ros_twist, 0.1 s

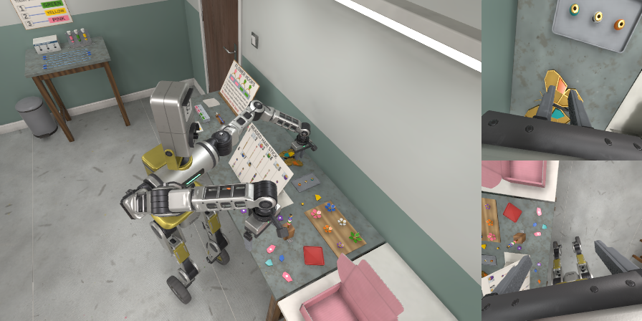R 488 -32 466, 0 0 -100, 0 -100 0, 110. L 205 678 77, 0 0 -100, -33 -94 0, 24. Base. Camera 751 -415 1296, -46 50 -73, 73 68 0

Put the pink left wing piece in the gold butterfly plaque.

right_twist: {linear: {x: 0.000, y: 0.000, z: 0.000}, angular: {x: 0.00, y: 0.00, z: 0.00}}
right_gripper: {position: 0.110}
left_twist: {linear: {x: 0.173, y: -0.008, z: 0.189}, angular: {x: 0.00, y: 0.00, z: 0.00}}
left_gripper: {position: 0.024}
cmd_vel: {linear: {x: 0.000, y: 0.000}, angular: {z: 0.00}}
